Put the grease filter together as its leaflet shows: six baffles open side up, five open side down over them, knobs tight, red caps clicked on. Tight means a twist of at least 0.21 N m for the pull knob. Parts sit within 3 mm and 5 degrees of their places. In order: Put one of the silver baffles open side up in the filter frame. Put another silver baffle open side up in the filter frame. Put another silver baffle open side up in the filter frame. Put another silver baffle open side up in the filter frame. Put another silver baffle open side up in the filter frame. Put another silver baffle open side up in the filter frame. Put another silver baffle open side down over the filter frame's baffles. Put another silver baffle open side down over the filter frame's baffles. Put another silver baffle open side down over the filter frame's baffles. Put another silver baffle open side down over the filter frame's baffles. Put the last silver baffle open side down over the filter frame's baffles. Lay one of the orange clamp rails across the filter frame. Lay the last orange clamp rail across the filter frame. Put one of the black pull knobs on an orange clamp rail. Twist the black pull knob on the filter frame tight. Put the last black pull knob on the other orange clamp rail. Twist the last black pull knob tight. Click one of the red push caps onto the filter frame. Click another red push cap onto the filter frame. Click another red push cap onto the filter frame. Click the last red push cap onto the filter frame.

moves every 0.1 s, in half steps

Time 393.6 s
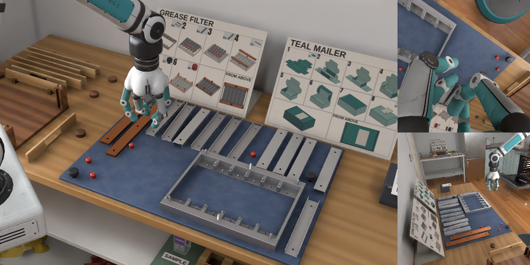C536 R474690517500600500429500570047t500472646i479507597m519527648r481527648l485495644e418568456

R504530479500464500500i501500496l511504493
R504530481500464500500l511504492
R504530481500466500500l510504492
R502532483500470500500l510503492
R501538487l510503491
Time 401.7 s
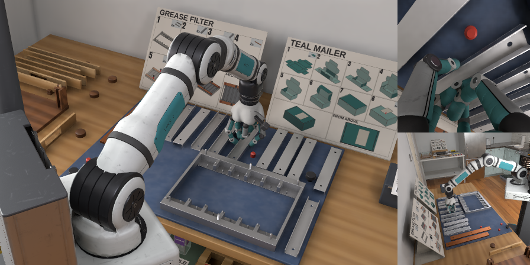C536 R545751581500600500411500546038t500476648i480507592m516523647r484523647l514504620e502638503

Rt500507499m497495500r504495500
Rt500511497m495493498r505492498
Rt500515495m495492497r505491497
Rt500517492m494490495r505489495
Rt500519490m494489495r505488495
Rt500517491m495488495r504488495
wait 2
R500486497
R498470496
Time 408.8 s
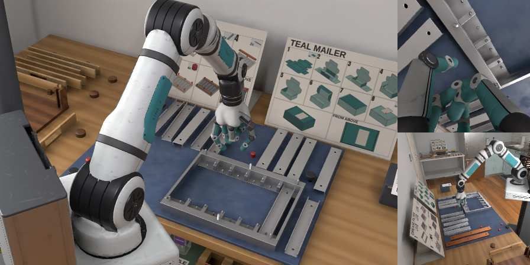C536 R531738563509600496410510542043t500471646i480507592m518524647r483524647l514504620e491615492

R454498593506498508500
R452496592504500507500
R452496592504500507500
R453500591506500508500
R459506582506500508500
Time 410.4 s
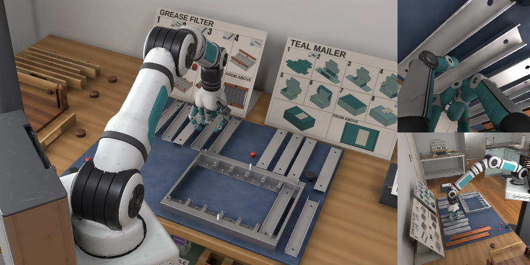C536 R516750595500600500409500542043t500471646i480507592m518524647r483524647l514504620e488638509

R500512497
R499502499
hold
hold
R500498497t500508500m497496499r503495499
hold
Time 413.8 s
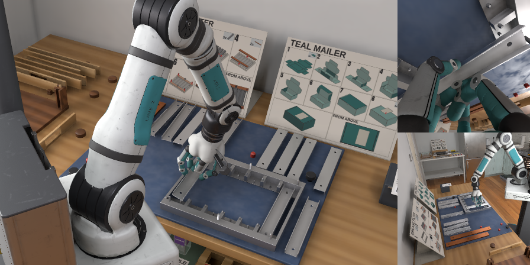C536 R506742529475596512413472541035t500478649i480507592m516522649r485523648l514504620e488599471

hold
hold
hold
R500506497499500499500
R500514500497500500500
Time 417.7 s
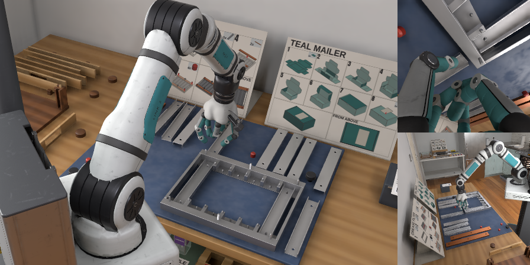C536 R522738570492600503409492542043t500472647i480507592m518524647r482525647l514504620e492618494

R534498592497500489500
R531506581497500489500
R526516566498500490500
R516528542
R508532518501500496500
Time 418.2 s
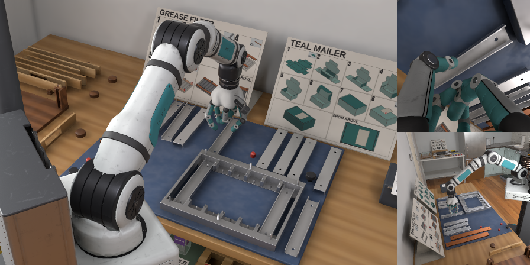C536 R529742587499600500409499542043t500472647i480507592m518524647r482525647l514504620e494632504

R501520501
R499504499
hold
hold
R500510497
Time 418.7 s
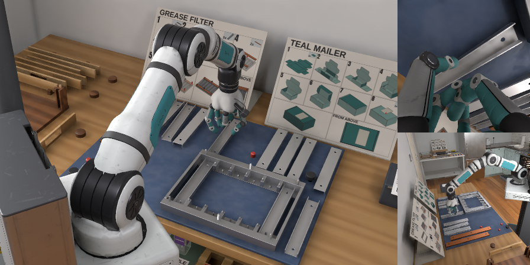C536 R529745588501600500409500542043t500472647i480507592m518524647r482525647l514504620e494634505

R500522497500498503500
R500528497
R500522497500500500500
R499512499
hold
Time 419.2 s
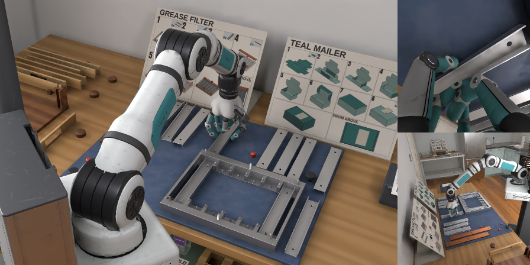C536 R529751588500600500409500541043t500472647i480507592m518524647r482525647l514504620e494637506

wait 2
Rt500508500m496496500r503495500
hold
Rm497496500
Rt500509498m497494499r503495499
Rt500513495m496492497r505492498
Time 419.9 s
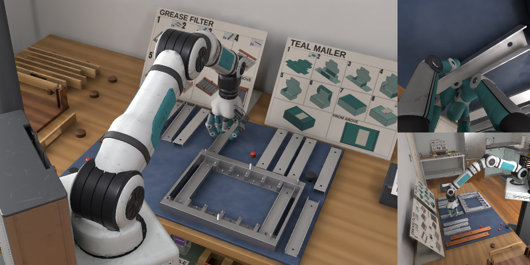C536 R529751588500600500409500541036t500477648i480507592m516523648r484523648l514504620e494637506

Rt500516493m495490496r505491497
Rt500518490m495488495r505490496
Rt500518490r506488494
Rm496487494r505488494
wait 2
R500484497
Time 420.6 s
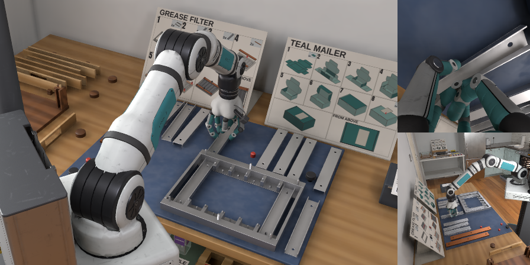C536 R529751588500600500409500541035t500478648i480507592m515522648r485523648l514504620e494637506

R498466496
R501440493
R504426481
R512438449499500499500
R521464413498500496500
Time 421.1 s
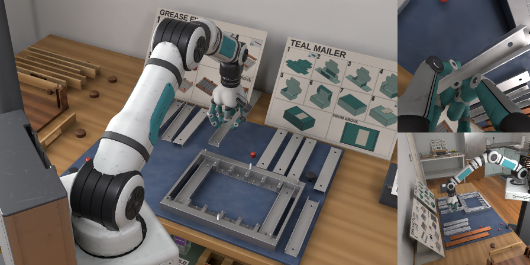C536 R530738584500600500409500541035t500478648i480507592m516522648r485523648l514504620e493627501

R526486393497500494500
R528494389497500494500
R526498390497502494500
R528498389496502493500
R528498389496500493500
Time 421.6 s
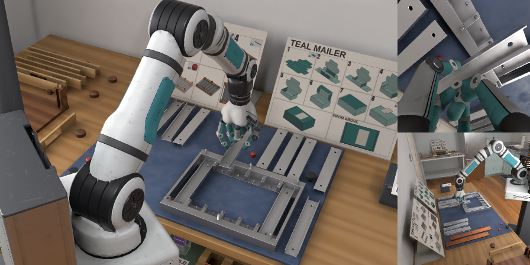C536 R538736555506600498410506542035t500478648i480507592m516522648r485523648l514504620e494611486

R528496389496500493500
R528496389497500494500
R528498389497500494500
R528498389496500493500
R525500392496502493500
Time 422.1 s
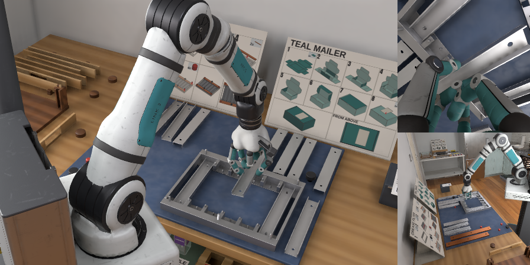C536 R545736526511599495410512542035t500478648i480507592m516522648r485523648l514504620e494602472

R522506403
R519514422497500497500
R513524451497500497500
R505532477
R501522490
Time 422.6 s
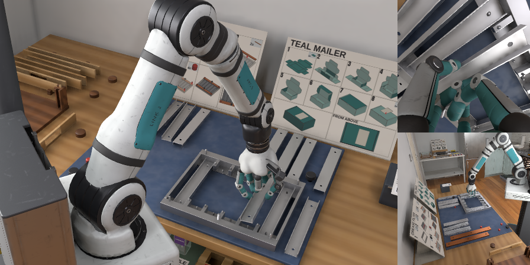C536 R550742509514599493411515542035t500478648i480507592m516522648r485523648l514504620e497600467

hold
hold
hold
R500506500
R500516500
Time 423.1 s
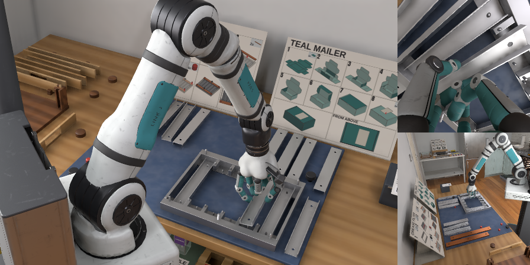C536 R550743508514599493411516542035t500478648i480507592m516522648r485523648l514504620e497601467

R501520499
R500520497
R500518497
R499518499
R499510499
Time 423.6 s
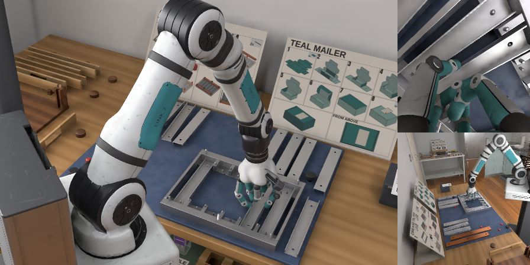C536 R550749509514599493411516542035t500478648i480507592m516522648r485523648l514504620e500604470

R500502497
hold
hold
Rt500490500m502502500r498502500
Rt500492498m503504500r497504500
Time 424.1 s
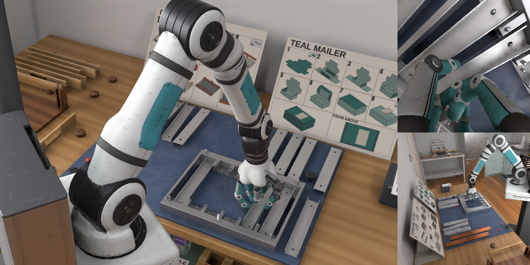C536 R550750508514599493411515542038t500475647i480507592m516523647r485523647l514504620e500604471

Rt500492498m504505500r496505500
Rt500492498m502504500r498504500
Rt500498501m500501500r499500500
Rt500501502m499498500r501498500
Rt500506503
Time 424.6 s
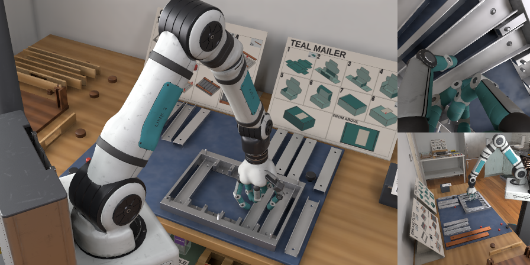C536 R550749509514599493411516542046t500470647i480507592m518526647r482526647l514504620e500604471

Rt500507502m499498500
Rt500506501
Rt500500499
Rt500496498
Rt500491498
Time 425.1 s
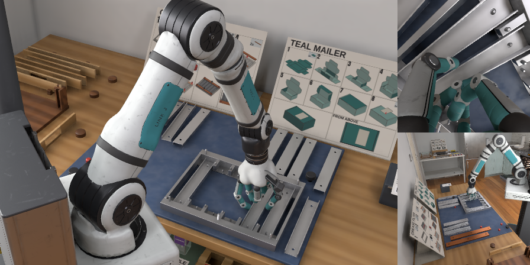C536 R550750508514599493411516542042t500473647i480507592m517525647r483525647l514504620e500604471

Rt500496499
R499488499t500499500
R499474499t500503501
R497458500t500502500
R492448506t500501500r499500499
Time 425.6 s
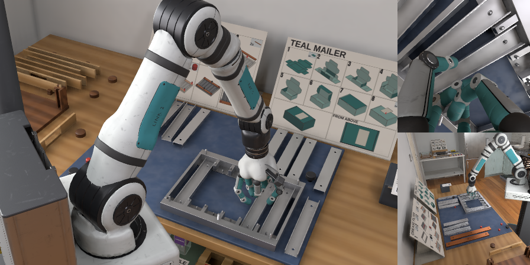C536 R550743509514599493411516542043t500472646i480507592m517524647r483525647l514504620e498602468

R474456533m501500499
R454472564500500503500
R442488583502500504500
R439496585
R438498584502500504500
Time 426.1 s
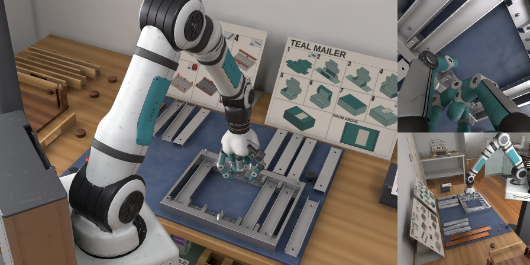C536 R537738528512599494410514542044t500472646i480507592m518524646r482525646l514504620e491601473

R439498585503500506500
R439498585
R439498585504500504500
R439498585
R439498585503500506500
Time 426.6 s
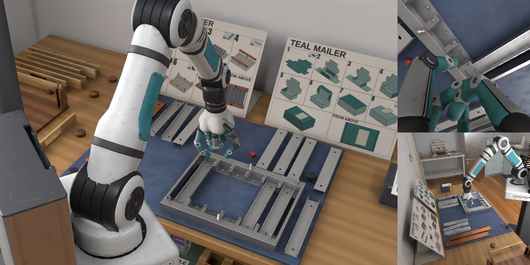C536 R520738551509599495410510542044t500472646i480507592m518524646r482525646l514504620e486606484

R438498587
R439498585504500504500
R439498585504500504500
R439496585
R439498585502500504500
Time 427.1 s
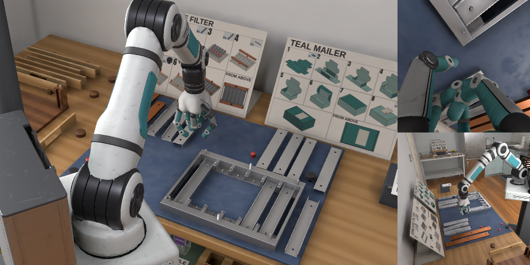C536 R504738575506600497410507543044t500472646i480507592m518524646r482525646l514504620e480615495

R438498584503500506500
R439498585
R439496585504500504500
R439498585504500504500
R440500584504500504500
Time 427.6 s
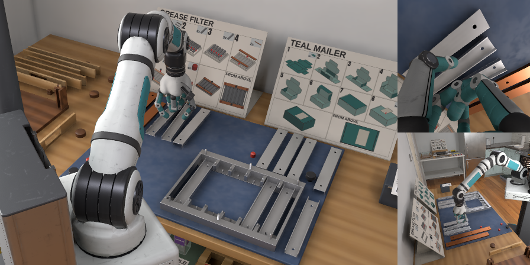C536 R487738599502600499410503543044t500472646i480507592m518524646r482525646l514504620e474629507

R443506575
R453514562503498503500
R470528541
R486534517501500501500
R497522503
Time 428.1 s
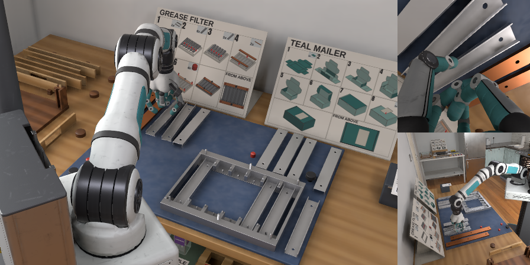C536 R479745611501600499409501542044t500472646i480507592m518524646r482525646l514504620e470645516

hold
R500496497
hold
R503498497
R520496491498498493500
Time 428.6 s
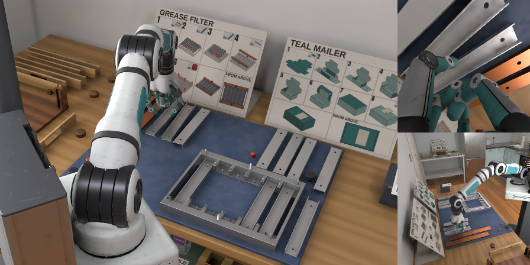C536 R480745611501600500409501542044t500472646i480507592m518524646r482525646l514504620e470646516

R538494483494494486500
R549494480492492482500
R552494477492492482500
R552494477492494479500
R549494480494494480500
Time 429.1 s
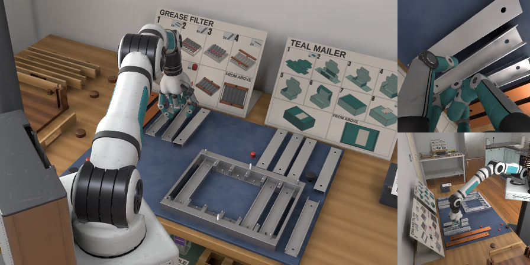C536 R493744606518598494409519536044t500472646i480507592m518524646r482525646l514504620e472645515

R535504483494496486500
R521512489497498492500
R508518494498498496500
R504518496
R510510493
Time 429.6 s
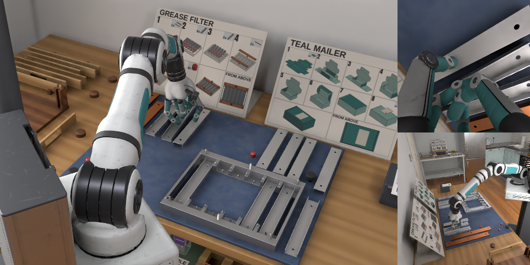C536 R498748604523597492409524533044t500472646i480507592m518524646r482525646l514504620e473647516

R517502491
R512496493
R504494496
R497482497
R492472500
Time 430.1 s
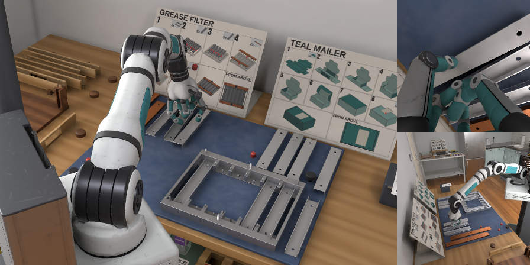C536 R500746604523597492409524533044t500472646i480507592m518524646r482525646l514504620e474646515

R479476505503502506500
R464488510505504513500
R454496514506506517500
R448498517506506517500
R445500517508506518500
